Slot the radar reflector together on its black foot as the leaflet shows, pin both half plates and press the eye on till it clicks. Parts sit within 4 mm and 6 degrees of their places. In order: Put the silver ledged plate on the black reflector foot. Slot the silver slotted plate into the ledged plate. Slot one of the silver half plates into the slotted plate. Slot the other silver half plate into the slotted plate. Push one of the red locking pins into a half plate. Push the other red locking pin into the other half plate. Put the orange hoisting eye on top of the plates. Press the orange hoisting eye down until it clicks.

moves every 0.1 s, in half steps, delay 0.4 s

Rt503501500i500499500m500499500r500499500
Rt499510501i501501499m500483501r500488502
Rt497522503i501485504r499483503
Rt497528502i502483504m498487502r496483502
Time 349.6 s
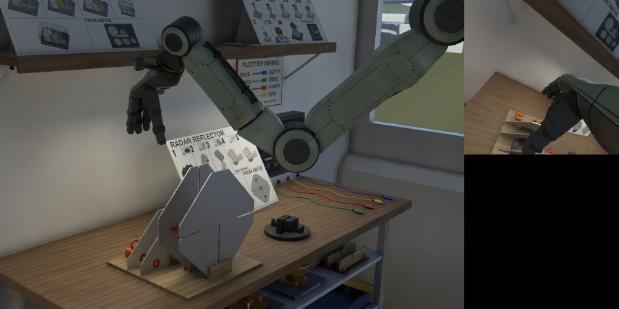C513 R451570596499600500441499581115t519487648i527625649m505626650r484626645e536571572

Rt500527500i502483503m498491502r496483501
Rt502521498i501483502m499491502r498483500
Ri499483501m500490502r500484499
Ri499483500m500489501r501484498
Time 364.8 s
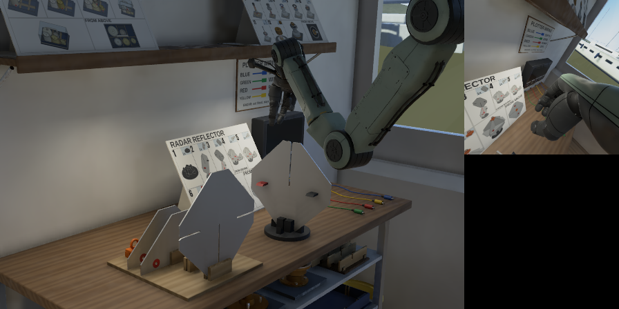C513 R534579710484598512532493595021t519527649i527567650m505567650r487545571e575582619

B478499549
R499500498 B476499554
R499498498 B474499558
B473498562
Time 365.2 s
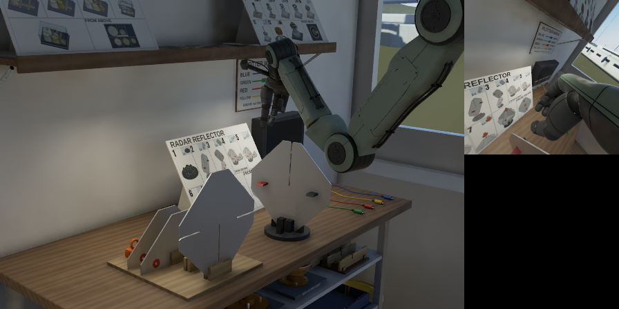C513 R526579697483598511523493597021t519527649i527567650m505567650r487545571e575582612

B472498564
B471498563
B471498562
B473498561
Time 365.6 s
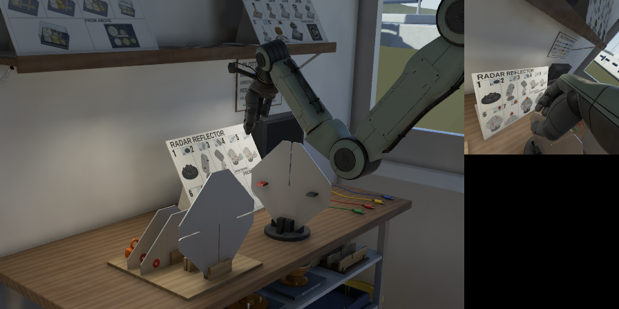C513 R512579672482598508506493600021t519527649i527567650m505567650r487545571e575582597

B474498558
B475499554
B477499549
B481499544
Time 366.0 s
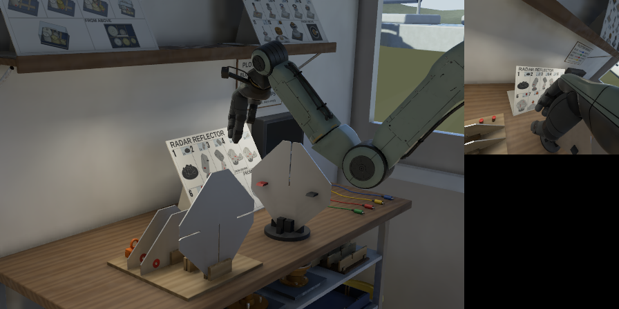C513 R502579637480598504483493598021t519527649i527567650m505567650r487545571e581581576

R501500502 B484499538
B487499530
B490499521
R499502503 B494500512
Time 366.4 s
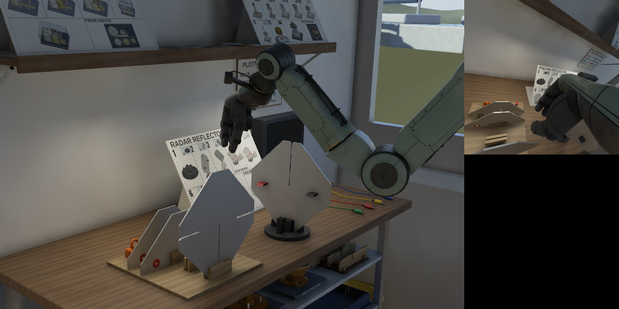C513 R500579614480598501470493595021t519527649i527567650m505567650r487545571e586581566

R500502504
hold
hold
hold
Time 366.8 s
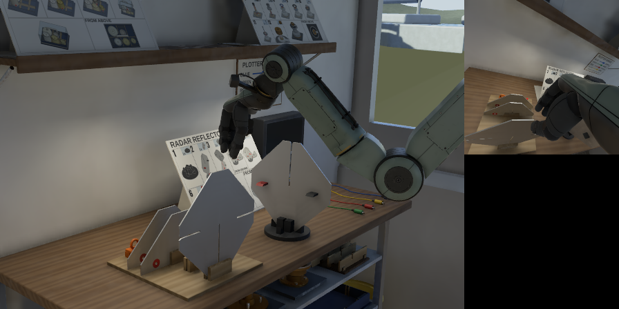C513 R500579601480598499462493592021t519527649i527567650m505567650r487545571e590582559

hold
R502498499
hold
hold
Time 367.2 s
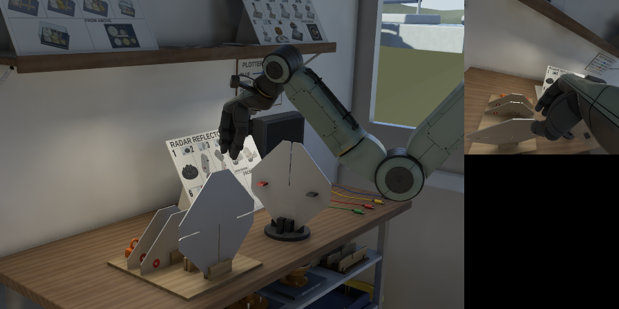C513 R500579601480598499462493592021t519527649i527567650m505567650r487545571e591582559

R488500493505496491500
R476500482509492482500
R468500475510492475500
R463502473513490472500
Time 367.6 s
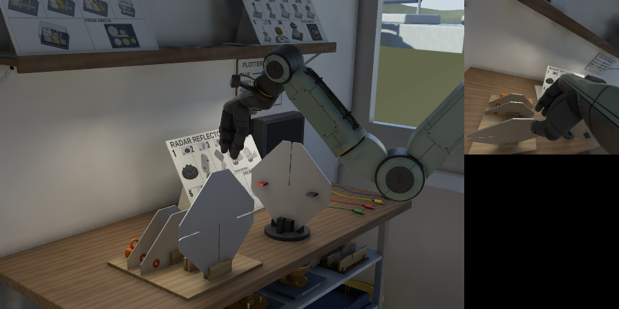C513 R500579601480598499462493592021t519527649i527567650m505567650r487545571e591582559

R461502474513488472500
R465504477513490472500
R470504479515490471500
R472506478515490471500
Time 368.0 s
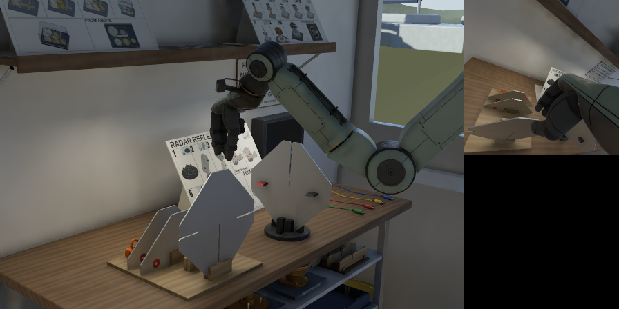C513 R495579597495600505456493589021t519527649i527567650m505567650r487545571e585577557

R473508480513490472500
R476508482512490470500
R480508485512488470500
R481510487511488473500
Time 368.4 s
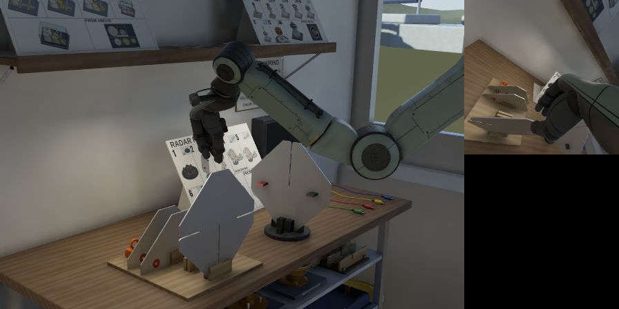C513 R489580592517597517447495585021t519527649i527567650m505567650r487545571e575568552

R485512487511488473500
R489514490513490472500
R492516493513490472500
R495514494511488473500
